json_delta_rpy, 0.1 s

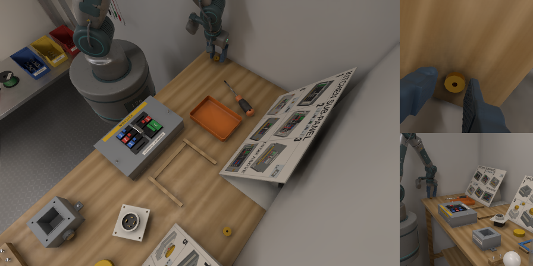R 338 340 27, -8 19 -98, -98 -20 4, 36. Base. Camera 781 -261 713, -30 34 -89, 76 65 -1

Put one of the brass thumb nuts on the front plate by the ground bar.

{"arm": {"position": {"x": 1.3, "y": 0.8, "z": -2.3}}}
